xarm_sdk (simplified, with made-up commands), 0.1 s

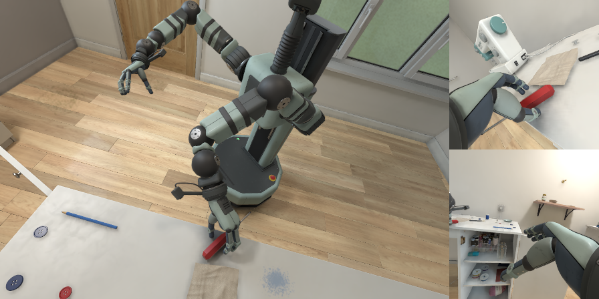R 549 -181 853, 11 79 -60, 88 20 43, 81, tips 13 -10 103, 18 89 104, 3 90 105, -11 90 102. L 573 380 788, 27 37 -89, 18 -93 -33, 43, tips 13 -12 104, 20 -67 105, 5 -67 105, -8 -34 55. Camera 716 444 1333, -46 -43 -78, -80 57 17
right.set_servo_cartesian([549.3, -181.5, 852.5, 144.2, -42.5, 128.8])
right.set_gripper_position(850)
right.move_thumb(12.5, -10.3, 103.3)
right.move_index(17.8, 89.0, 104.3)
right.move_middle(3.3, 89.6, 105.3)
right.move_ring(-10.6, 89.9, 102.2)
left.set_servo_cartesian([573.3, 379.6, 788.5, -159.5, -18.5, 4.1])
left.set_gripper_position(453)
left.move_thumb(13.4, -11.7, 104.5)
left.move_index(20.1, -67.2, 105.4)
left.move_middle(5.1, -67.4, 105.4)
left.move_ring(-8.3, -34.1, 55.2)

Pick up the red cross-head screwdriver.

right.set_servo_cartesian([549.4, -181.5, 852.4, 144.2, -42.4, 128.8])
left.set_servo_cartesian([574.3, 379.0, 789.1, -159.5, -18.3, 4.0])
left.set_gripper_position(535)
left.move_thumb(11.5, -4.3, 104.4)
left.move_index(20.1, -67.4, 105.4)
left.move_middle(5.3, -67.5, 105.3)
left.move_ring(-8.3, -34.0, 54.7)
